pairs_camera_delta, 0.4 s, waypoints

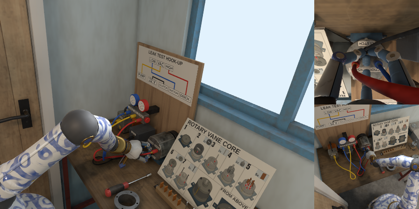R -45 240 1102, 60 33 73, -28 -77 57, 6, tips 0 -11 146, 11 5 146, -9 4 146. Base. Camera 1536, 10 -91 -41

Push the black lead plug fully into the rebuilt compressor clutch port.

position x=-3 y=+3 z=-2 rotation rx=+0.3 ry=+0.1 rz=-0.4 grip=+5 thumb thumb_x=+0 thumb_y=-2 thumb_z=+0 index index_x=+2 index_y=+1 index_z=+0 middle middle_x=-3 middle_y=+2 middle_z=+0 | base forward=+1 left=+0 turn_left=+0.0
